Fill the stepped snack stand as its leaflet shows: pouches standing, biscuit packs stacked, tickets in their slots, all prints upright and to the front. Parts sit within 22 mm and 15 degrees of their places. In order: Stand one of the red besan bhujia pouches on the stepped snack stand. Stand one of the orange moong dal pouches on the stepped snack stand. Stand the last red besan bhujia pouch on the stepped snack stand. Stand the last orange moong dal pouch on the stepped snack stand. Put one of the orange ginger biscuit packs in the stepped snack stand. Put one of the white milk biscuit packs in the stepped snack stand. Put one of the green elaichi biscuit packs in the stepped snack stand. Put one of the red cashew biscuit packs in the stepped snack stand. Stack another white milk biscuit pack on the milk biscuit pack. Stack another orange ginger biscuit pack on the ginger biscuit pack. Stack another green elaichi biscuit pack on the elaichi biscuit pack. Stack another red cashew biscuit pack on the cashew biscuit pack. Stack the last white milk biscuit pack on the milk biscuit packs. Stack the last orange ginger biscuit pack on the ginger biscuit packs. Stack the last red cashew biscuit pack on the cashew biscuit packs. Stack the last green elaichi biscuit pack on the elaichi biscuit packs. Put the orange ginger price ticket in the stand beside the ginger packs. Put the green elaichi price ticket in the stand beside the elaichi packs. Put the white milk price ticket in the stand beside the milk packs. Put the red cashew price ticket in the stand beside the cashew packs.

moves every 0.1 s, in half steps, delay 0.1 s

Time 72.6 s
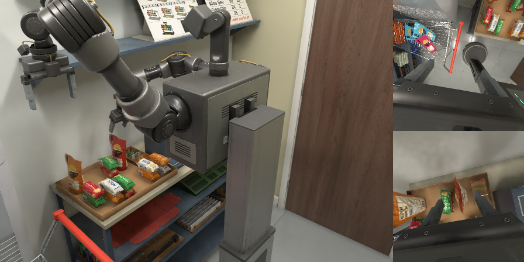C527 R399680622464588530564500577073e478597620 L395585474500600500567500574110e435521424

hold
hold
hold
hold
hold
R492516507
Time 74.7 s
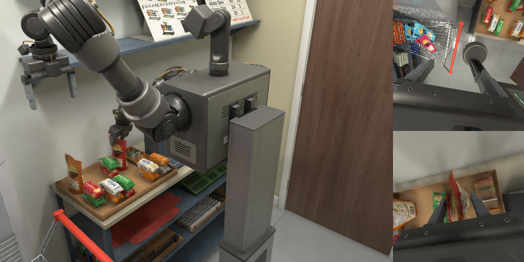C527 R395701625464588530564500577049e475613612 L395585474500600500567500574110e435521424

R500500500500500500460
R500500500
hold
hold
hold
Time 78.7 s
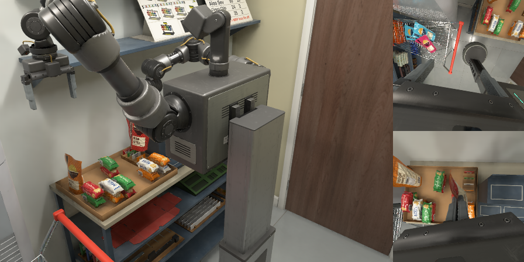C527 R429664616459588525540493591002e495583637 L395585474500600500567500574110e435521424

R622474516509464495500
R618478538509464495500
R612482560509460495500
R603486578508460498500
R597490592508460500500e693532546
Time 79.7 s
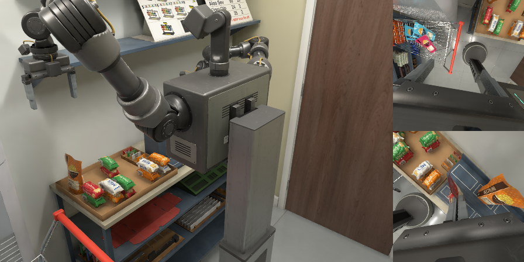C527 R483657651449585509473475593002e573587658 L395585474500600500567500574110e435521424

R585496602510462505500
R585498604510462505500
R582496605510464505500
R571496606509466503500
R552496610509468503500
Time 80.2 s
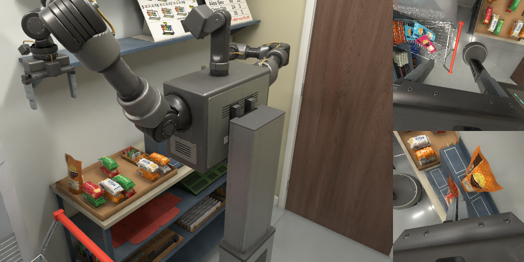C527 R506656681444582496444465575002e598593651 L395585474500600500567500574110e435521424

R528498607507472504500
R502498591506478505500e428478526
R484502572502484501500e423466527
R477500561504488501500e416458521
R469498564504490501500e406464520
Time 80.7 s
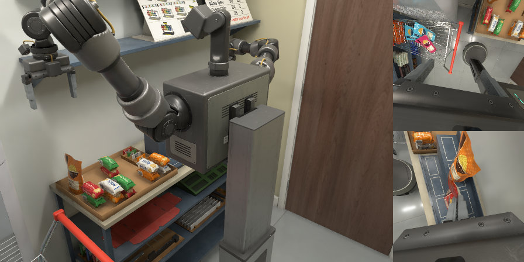C527 R508656703442581488432461562002e581587656 L395585474500600500567500574110e435521424

R455498566504492501500e389480519
R451500559
R455504545502498499500
R466506527
R479504515
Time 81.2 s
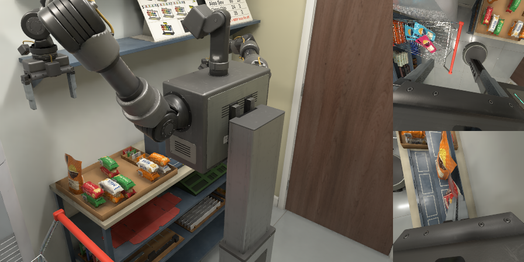C527 R498656716443581486430460559002e560586660 L394585474500600500567500574110e435521424

R491500505
R496498501
hold
hold
hold
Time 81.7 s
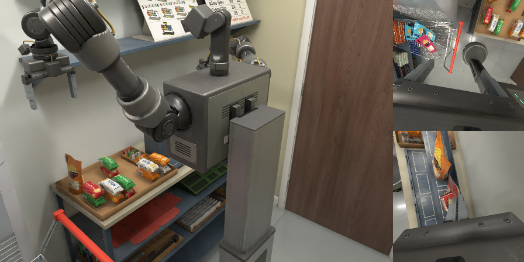C527 R496657718443581487430460559002e554588660 L395585474500600500567500574110e435521424

R500498500
hold
hold
hold
R508502493
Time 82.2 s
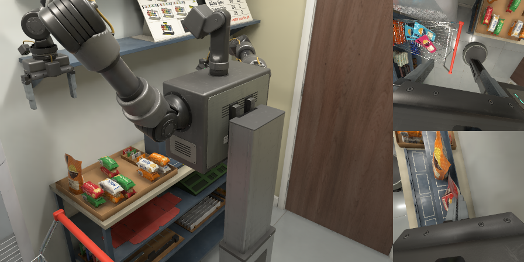C527 R496657718443581487430460559002e554588660 L395585474500600500567500574110e435521424

R513506488
R515510487
R513516488
R510522493
R503522497
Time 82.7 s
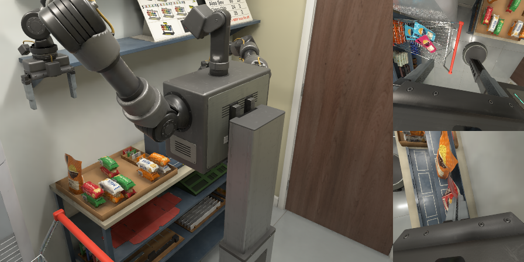C527 R499660715443581487430460559002e559588660 L395585474500600500567500574110e435521424

R500516500
R500512500
hold
R502502499
hold
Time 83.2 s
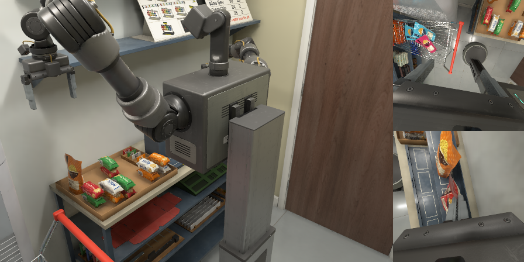C527 R499663715442581487430460559002e560590660 L395585474500600500567500574110e435521424

hold
hold
hold
hold
R499500498
R500498500
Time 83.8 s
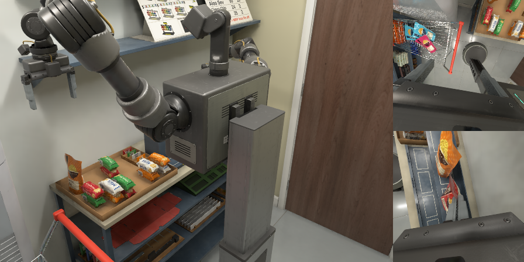C527 R499664715443581487430460559002e560590660 L395585474500600500567500574110e435521424

R499492502
R495488504
R492488507
R490494509
R492502507
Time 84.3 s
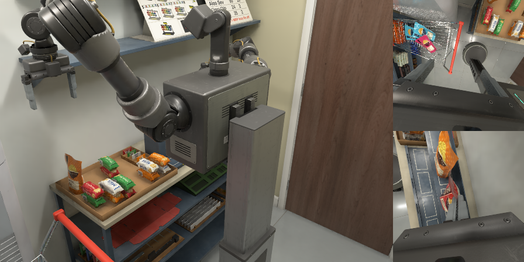C527 R498662716443581487430460559002e558589660 L395585474500600500567500574110e435521424

R495508504
R499508502
R500508500500500500540
R500506500500500500540
R500502500500500500540
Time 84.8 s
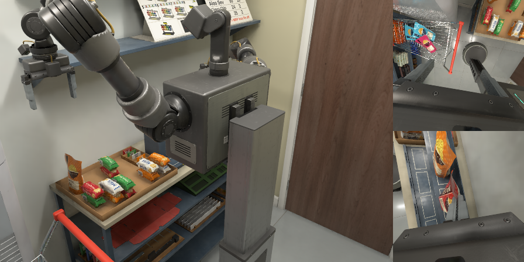C527 R497664717443581487430460559015e555591660 L395585474500600500567500574110e435521424

R500500500500500500540
R500500500500500500531
hold
hold
hold
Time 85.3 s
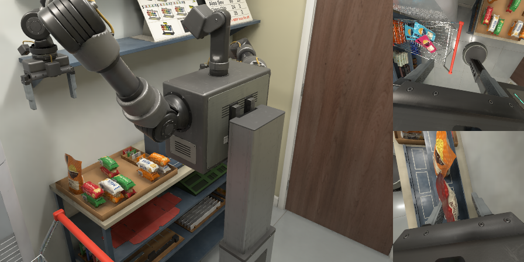C527 R497663717443581487430460559060e555591660 L395585474500600500567500574110e435521424

R500496500
R500476500
R501456498
R501438489
R505436474500504500500
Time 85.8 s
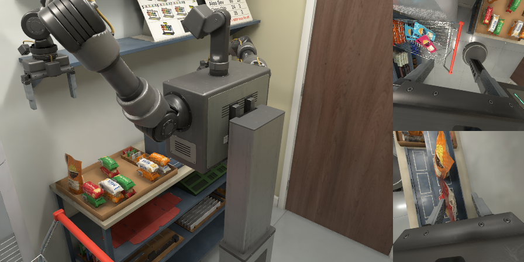C527 R497658717443581487430460559060e556588660 L395585474500600500567500574110e435521424

R511456445498516499500
R516478420495526497500
R512496400494534495512
R496510389494540493500
R471522381492544494500
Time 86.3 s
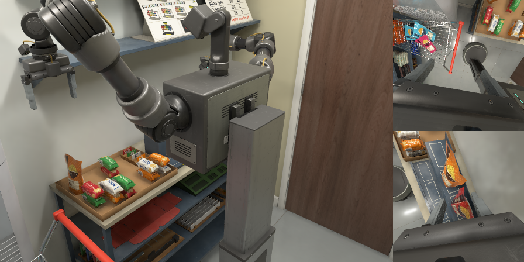C527 R500650698443582497443463573060e580582656 L395585474500600500567500574110e435521424

R443526386491548497500
R424528391491550497500
R417528396488554495500
R418528401487556498500
R418530401487558500500
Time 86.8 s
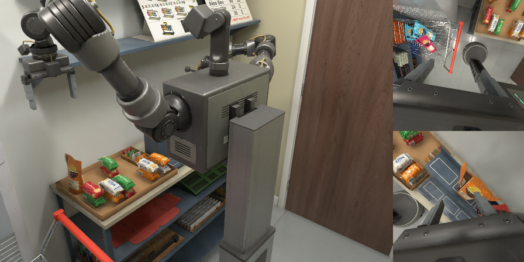C527 R483657670449585515480472594072e581585656 L395585474500600500567500574110e435521424

R418530399487558500500e341470512
R418528399488560502500
R416526400488560502500
R416528402489560503500
R411528406489560503500
